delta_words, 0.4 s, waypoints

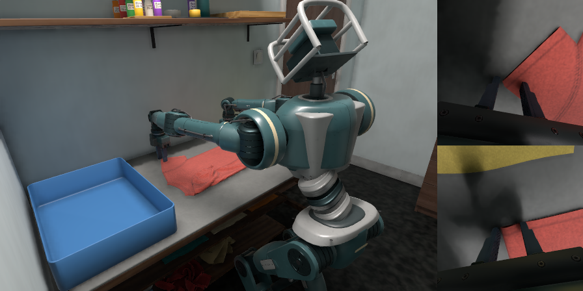R 44 555 1345, 3 100 -2, 69 -4 -72, 37. L -295 556 1158, 2 100 -2, 69 -3 -72, 37. Base. Camera 570, -1 40 92, 100 4 0

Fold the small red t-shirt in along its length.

R down 5 tipaway 0 L down 5 tipaway 0 B501500500
